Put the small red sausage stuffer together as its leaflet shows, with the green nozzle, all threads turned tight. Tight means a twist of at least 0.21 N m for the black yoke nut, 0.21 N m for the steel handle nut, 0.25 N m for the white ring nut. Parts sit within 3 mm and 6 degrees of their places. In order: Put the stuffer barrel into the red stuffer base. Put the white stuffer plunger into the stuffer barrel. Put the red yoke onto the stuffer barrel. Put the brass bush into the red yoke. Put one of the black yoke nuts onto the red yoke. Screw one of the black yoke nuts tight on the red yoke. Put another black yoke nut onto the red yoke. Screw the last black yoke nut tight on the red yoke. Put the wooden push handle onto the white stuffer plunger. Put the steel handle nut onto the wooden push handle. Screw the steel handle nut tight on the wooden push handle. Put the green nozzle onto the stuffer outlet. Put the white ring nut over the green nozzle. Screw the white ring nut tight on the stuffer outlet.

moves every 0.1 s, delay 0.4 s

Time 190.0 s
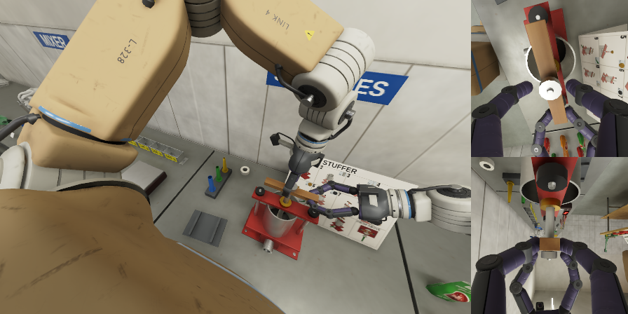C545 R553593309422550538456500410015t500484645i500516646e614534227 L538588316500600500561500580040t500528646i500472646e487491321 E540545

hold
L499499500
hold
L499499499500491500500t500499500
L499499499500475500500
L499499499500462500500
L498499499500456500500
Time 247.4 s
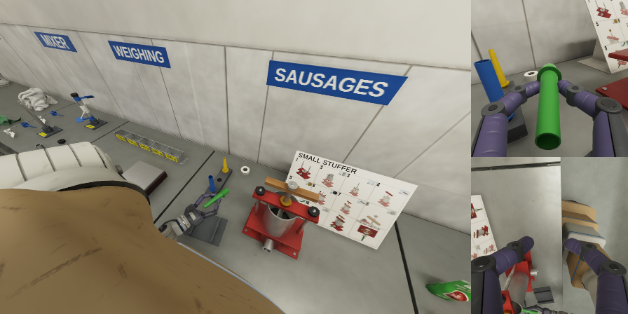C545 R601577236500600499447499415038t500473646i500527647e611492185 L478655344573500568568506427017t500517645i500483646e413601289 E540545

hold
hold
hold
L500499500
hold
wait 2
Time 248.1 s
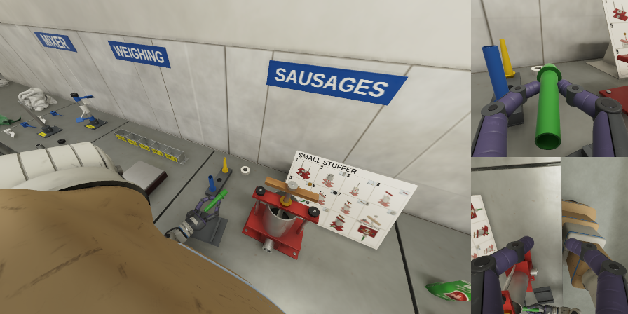C545 R601578236500600499447499415038t500473646i500527647e611492185 L477656343566500575575500434017t500517645i500483646e419604282 E540545

B499498501
B498492505
B495483510
B493474515
B490465520
B488457524
B487451527
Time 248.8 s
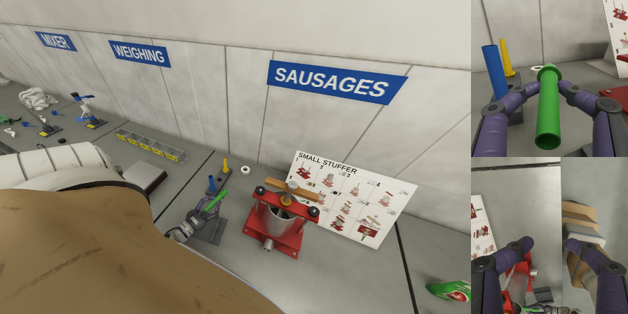C545 R601577236500600499447499415038t500473646i500527647e611492184 L478657343566500575575500434017t500517645i500483646e419604281 E540545

B486447530
B485444532
B485443533
B485444532
B485446531
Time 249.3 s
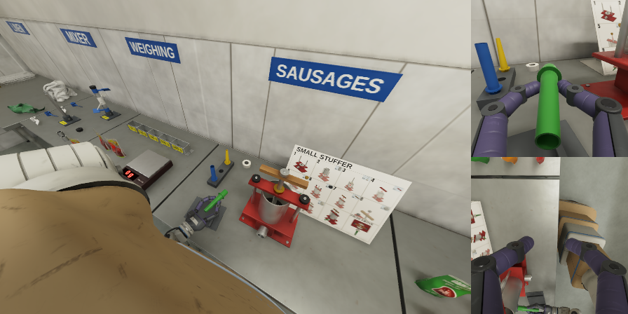C545 R602577236500600499447499415038t500473646i500527647e611492184 L478656343566500575575500434017t500517645i500483646e419604282 E540545

B486451528
B488455526
B490462521
B492470516
B494479512
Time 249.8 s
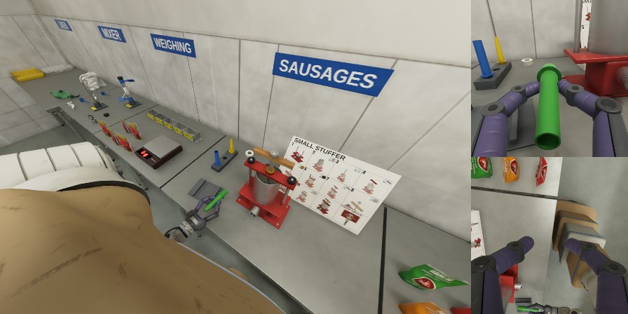C545 R601578236499600499447499415038t500473646i500527647e610492185 L477656343566500575575500434017t500517645i500483646e418604282 E540545

B497489506
hold
hold
hold
hold
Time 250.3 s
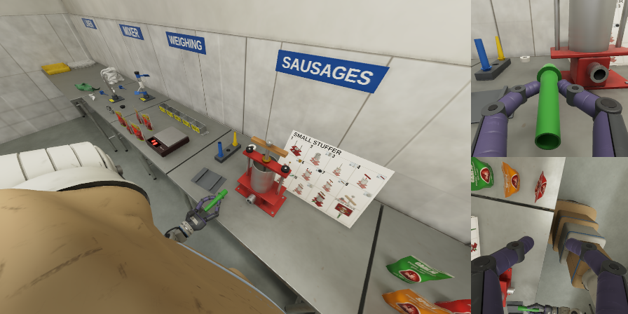C545 R601578236499600499447499415038t500473646i500527647e610492186 L477656344566500575575500434017t500517645i500483646e418604283 E540545

L501499497
L508502492
L516506485
L526510477
L534512472
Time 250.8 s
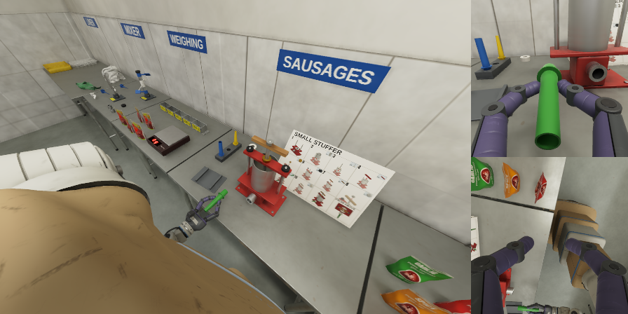C545 R601577236500600499447499415038t500473646i500527647e611492184 L478656343566500575575500434017t500517645i500483646e419604282 E540545

L536511474499500500500
L535509479
L527507489
L519505496
L510502499
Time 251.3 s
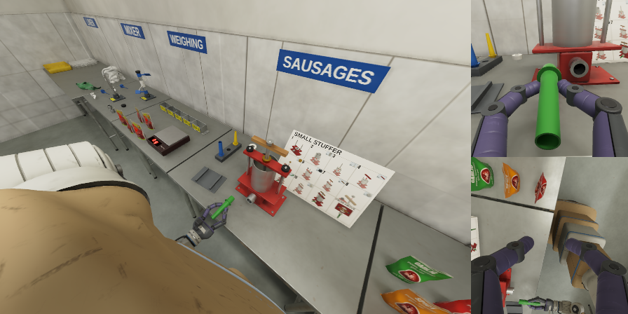C545 R601577236500600499447499415038t500473646i500527647e611492185 L487660335566500575575500434017t500517645i500483646e429607276 E540545

L503500500
hold
hold
hold
L506499507e507501507
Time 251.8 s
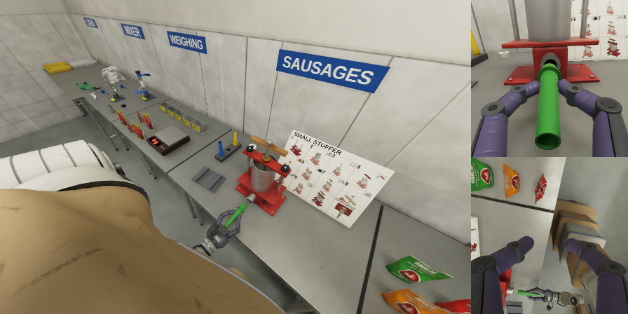C545 R601578236500600499447499415038t500473646i500527647e610492185 L500664329566500575575500434017t500517645i500483646e442609272 E540545

L512499514500500501500
L511499512
hold
L499499500
hold
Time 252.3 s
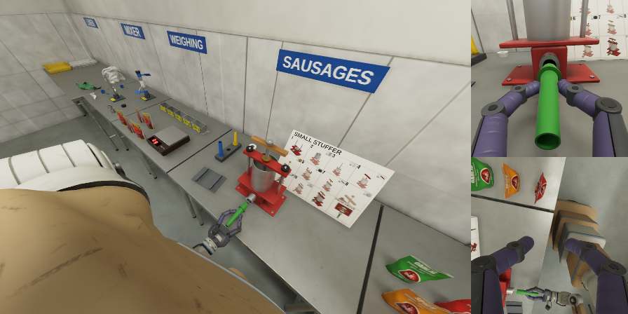C545 R601577236500600499447499415038t500473646i500527647e610492185 L502664331566500575575500434017t500517645i500483646e443609273 E540545

hold
hold
L501499502
L502499504
L503499504t500489496i500519492
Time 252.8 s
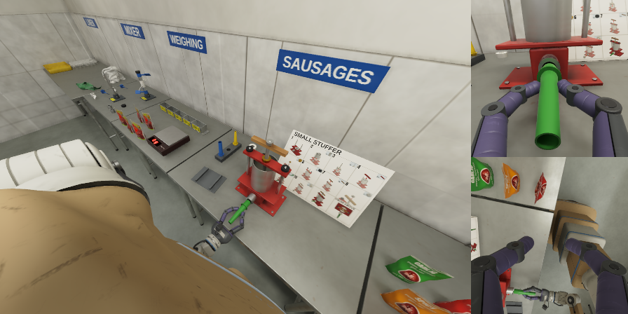C545 R601577236500600499447499415038t500473646i500527647e610492185 L504664333566501575575501434017t500517645i500483646e444609275 E540545

L503499504
L503499504
L503499505
L503499504
L502499504
L502499504
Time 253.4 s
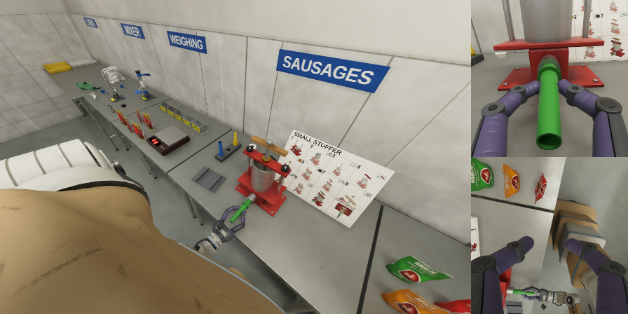C545 R601578236500600499447499415038t500473646i500527647e610492185 L505664335566501575575500434017t500517646i500483646e445609276 E540545

L503499504
L503499504
L503499504
L503499505
L503499504
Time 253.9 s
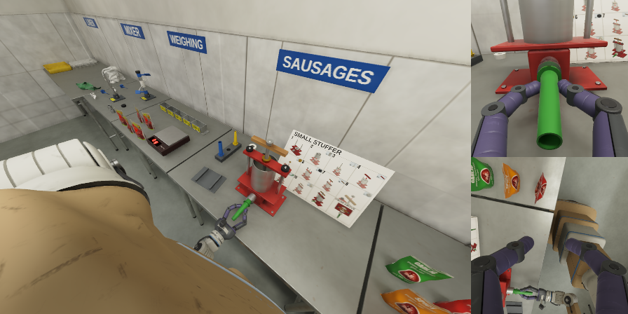C545 R601578236500600499447499415038t500473646i500527647e610492185 L507664337566501575575501434017t500517646i500483646e446609277 E540545

L502499504
L502499504
hold
L499499500
hold
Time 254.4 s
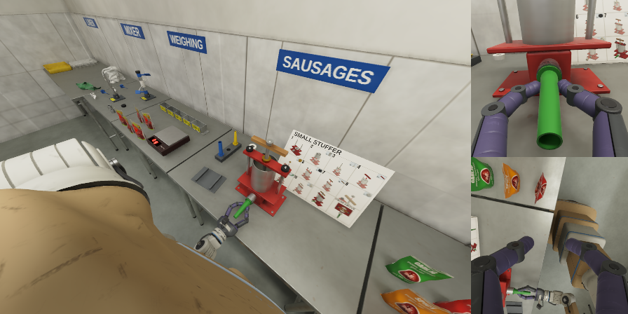C545 R601577236500600499447499415038t500473646i500527647e610492184 L509664339566501575575501434017t500517646i500483646e448609278 E540545

hold
hold
hold
hold
Lt500489496i500517494
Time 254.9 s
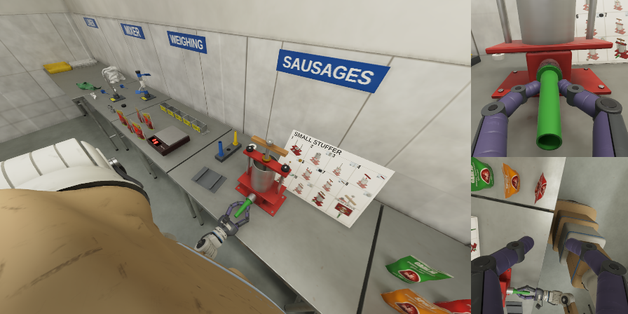C545 R601577236500600499447499415038t500473646i500527647e610492185 L510664340566501575575501434017t500517646i500483646e449609279 E540545

Lt500495498i500508497
Lt500501500i500499500
L500498500t500503500i500498500
Lt500504500i500496500
L499499499t500513500i500487500
Lt500522500i500477500
Lt500518500i500482500
L499499500i500489500
hold
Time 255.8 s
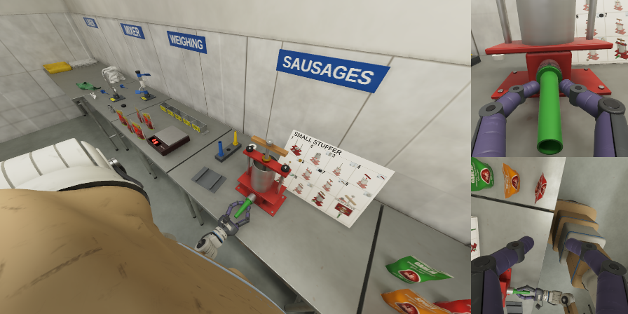C545 R601578236500600499447499415038t500473646i500527647e610492184 L510664340566501575575501434025t500521646i500480646e448609279 E540545

hold
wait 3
L499498500
L498489500
L496478498
L491469498500502503500
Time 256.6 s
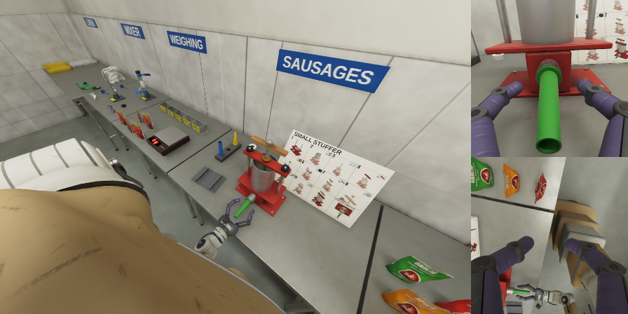C545 R601577236500600499447499415038t500473646i500527647e610492184 L510664340566501575575501434066t500542646i500459646e449609279 E540545

L485466500499505509500e434484539
L478469504498509514500
L468476512497512520500
L461483519496513523500
L457488522496513524500
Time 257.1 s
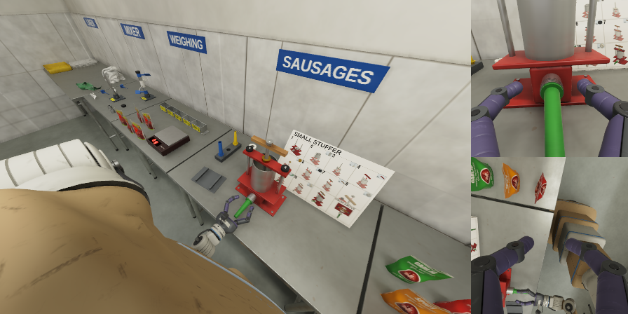C545 R601578236499600499447499415038t500473646i500527647e610492185 L508655340567503575575503433066t500542646i500459646e434608283 E540545

L453490524496513526500
L452492524496512526500
L450493525496511526500
L448493525496510527500
L448493524496509527500
